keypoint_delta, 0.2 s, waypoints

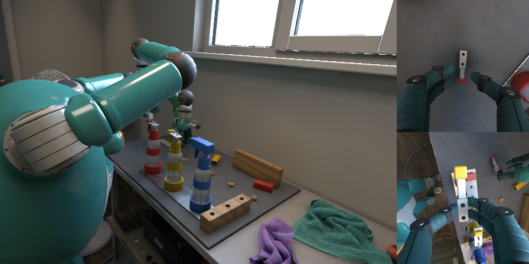R -176 226 896, 10 99 7, 83 -12 55, 11, tips 0 -15 145, 12 13 146, -12 13 146. L -41 417 1052, 0 100 3, -44 3 -90, 25, tips 0 22 145, 12 -21 147, -12 -21 147. Base. Camera 510, 2 31 95, 100 -8 0

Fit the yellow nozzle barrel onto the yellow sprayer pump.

R542496457508499504490501493t500515493i500489496m500490496 L506516495499500496503500504t500500500i500500499m500499500 B500500500
